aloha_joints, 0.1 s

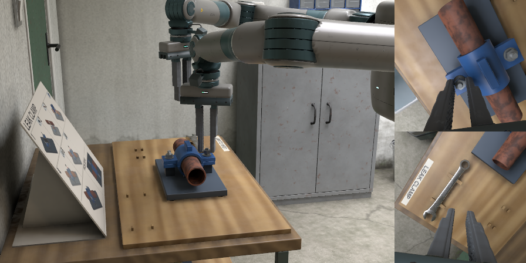R joints 95 57 -86 100 -86 98 110, 596 -375 984, -1 0 -100, 91 40 -1, 20. L joints 97 -1 -101 81 -82 80 146, 585 -125 901, 0 0 -100, 91 -42 0, 20. Torso joints 656. Base. Camera 918 1166 1342, -22 -93 -29, -97 23 -1
[1.686, -0.016, -1.758, 1.420, -1.429, 1.400, 2.554, 0.16, 1.662, 0.992, -1.498, 1.752, -1.492, 1.710, 1.923, 0.16, 0.656, 0.000, 0.000, 0.000]

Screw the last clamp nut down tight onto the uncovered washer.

[1.685, -0.014, -1.762, 1.422, -1.430, 1.396, 2.598, 0.16, 1.662, 0.992, -1.498, 1.752, -1.492, 1.710, 1.923, 0.16, 0.656, 0.000, 0.000, 0.000]
